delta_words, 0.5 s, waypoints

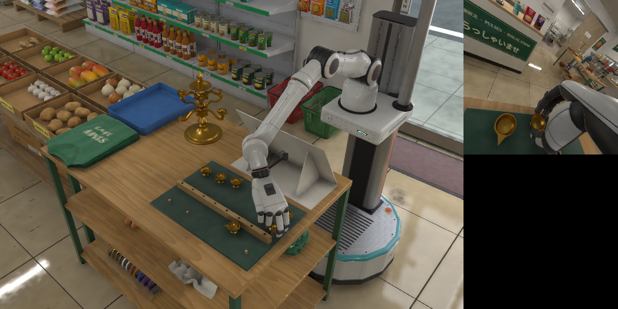R 141 1176 1118, 1 100 -3, 36 -3 -93, 36, tips 21 38 176, 33 96 178, 8 96 178, -14 57 86, -30 57 78. Base. Camera 2041, -1 61 79, 100 1 0

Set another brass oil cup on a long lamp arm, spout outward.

R up 39 away 1 close 15t501508498i500495499m500496499r499502494l499502494 B500500500
